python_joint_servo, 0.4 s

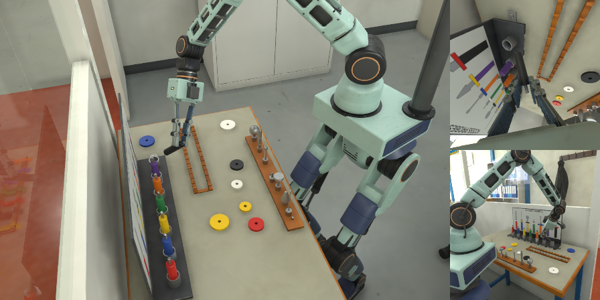R joints 47 42 -2 101 53 52 -2, 498 -259 130, 46 42 -78, -87 4 -49, 20. Torso joints 336. Base. Camera 891 630 946, -39 -63 -67, -83 56 -4
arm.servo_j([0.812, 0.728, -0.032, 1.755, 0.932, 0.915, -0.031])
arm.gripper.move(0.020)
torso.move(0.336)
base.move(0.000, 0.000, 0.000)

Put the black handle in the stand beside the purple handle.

arm.servo_j([0.870, 0.805, -0.031, 1.658, 1.019, 1.046, 0.170])
arm.gripper.move(0.000)
